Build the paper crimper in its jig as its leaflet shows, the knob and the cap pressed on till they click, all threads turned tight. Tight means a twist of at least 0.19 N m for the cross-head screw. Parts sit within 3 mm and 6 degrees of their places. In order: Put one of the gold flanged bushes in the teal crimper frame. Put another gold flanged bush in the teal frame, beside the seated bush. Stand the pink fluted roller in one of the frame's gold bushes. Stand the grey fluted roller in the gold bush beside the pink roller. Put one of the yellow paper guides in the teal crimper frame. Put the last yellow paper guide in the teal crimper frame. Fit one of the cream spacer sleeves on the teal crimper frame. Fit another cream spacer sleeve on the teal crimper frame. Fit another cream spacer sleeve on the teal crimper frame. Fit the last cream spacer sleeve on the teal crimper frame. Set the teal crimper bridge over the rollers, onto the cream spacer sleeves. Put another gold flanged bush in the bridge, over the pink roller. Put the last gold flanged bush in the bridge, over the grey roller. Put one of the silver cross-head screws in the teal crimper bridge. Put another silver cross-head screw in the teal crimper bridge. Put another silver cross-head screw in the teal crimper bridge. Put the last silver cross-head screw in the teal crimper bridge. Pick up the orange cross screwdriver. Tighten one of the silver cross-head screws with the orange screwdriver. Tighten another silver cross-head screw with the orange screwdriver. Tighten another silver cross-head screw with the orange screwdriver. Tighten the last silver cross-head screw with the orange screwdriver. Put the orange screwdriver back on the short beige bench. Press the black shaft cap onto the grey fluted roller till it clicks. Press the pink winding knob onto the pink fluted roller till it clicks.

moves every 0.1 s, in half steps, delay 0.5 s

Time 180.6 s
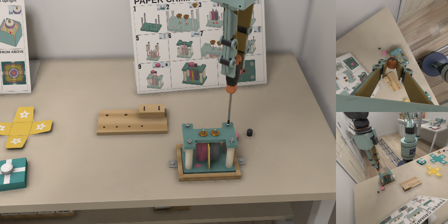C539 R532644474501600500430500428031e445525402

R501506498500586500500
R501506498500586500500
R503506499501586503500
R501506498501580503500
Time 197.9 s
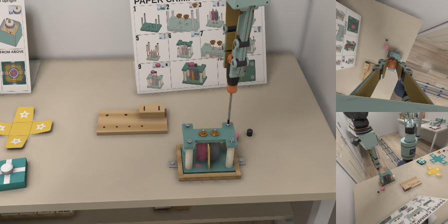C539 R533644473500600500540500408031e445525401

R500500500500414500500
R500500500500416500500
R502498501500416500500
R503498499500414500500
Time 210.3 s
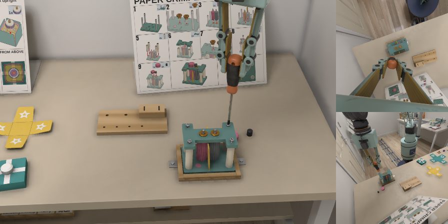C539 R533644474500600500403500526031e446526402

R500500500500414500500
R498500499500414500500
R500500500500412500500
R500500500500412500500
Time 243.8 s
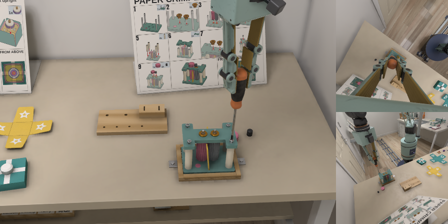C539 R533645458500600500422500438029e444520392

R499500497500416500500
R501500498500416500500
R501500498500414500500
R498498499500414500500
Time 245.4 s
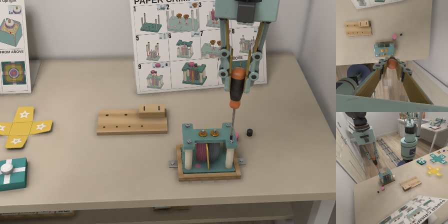C539 R533645458500600500600500499029e444520392

R500512500500472500500
R500512500500526500500
R500514500500566500500
R498514499501584498500
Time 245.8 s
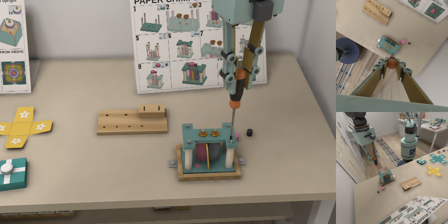C539 R533645457500600500583500556029e444520392

R499514502500586500500
R499514502500586500500
R499514502500586500500
R498514499500586500500
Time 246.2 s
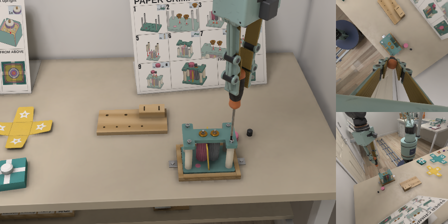C539 R533645457500600500579500561029e444520392

R500514500500586500500
R499514502500586500500
R499514502500586500500
R499514502500586500500
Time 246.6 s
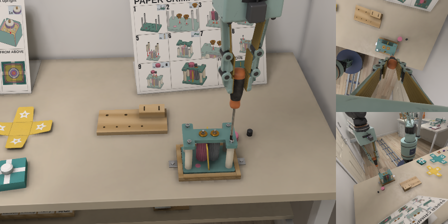C539 R533645458500600500600500506029e443519392

R501514503499586502500
R499514502500586500500
R499514502500586500500
R499514502500586500500
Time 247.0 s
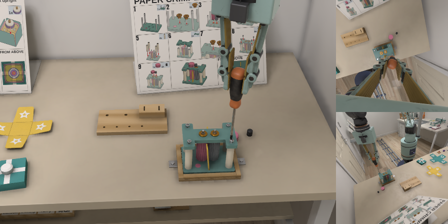C539 R533645458501600500585499448029e443519392

R502514501499588502500
R502514501501588503500
R502514501502586501500
R499514502500586500500
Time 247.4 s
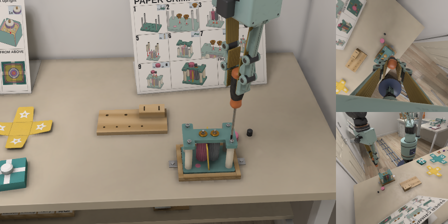C539 R533645458501600500541500409029e443519392

R501514503500586500500
R502514501500586500500
R502514501502586501500
R502514501502586501500
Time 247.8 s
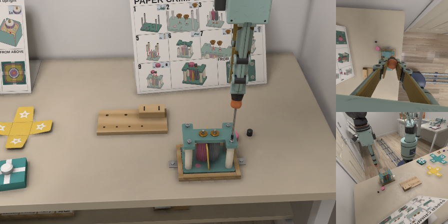C539 R533645458500600500481500402029e444520392

R500514500500586500500
R500514500500586500500
R500514500502586501500
R503514499502586501500
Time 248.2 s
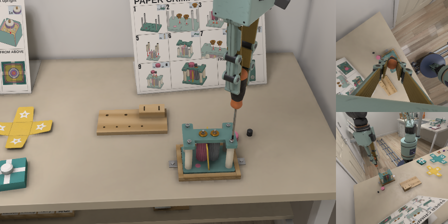C539 R533645458501600500429500430029e444520393

R503514499502586501500
R500514500500586500500
R500514500500586500500
R498514499500578500500
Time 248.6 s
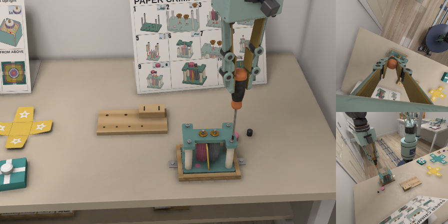C539 R533645459501600499402501482029e444520393

R501514498502550501500
hold
hold
hold
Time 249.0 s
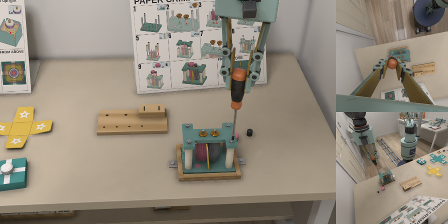C539 R534645458501600499409501541029e444520393

R499504502
R499494502500496500500
R499492502500466500500
R499494502500436500500
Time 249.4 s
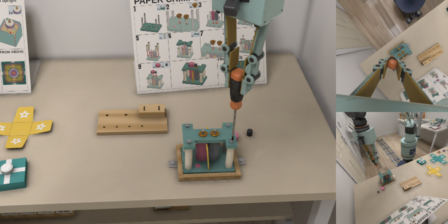C539 R534645458500600500424500565029e444520392

R499500502500418500500
R499500502500414500500
R498498499500414500500
R498500499500416500500
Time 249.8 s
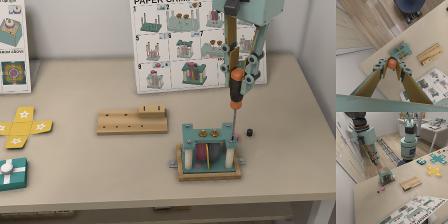C539 R534644458500600500422500563029e444520393

R497500501499416502500
R499500502499416502500
R499500502499414502500
R498500499500414500500
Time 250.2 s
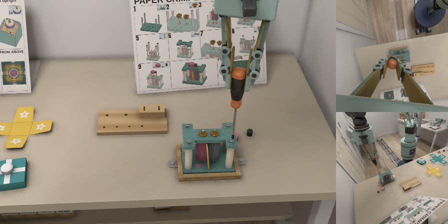C539 R534644459501600500400501509029e444520392

R498500499500414500500
R498498499500416500500
R500500500500416500500
R498500499500416500500
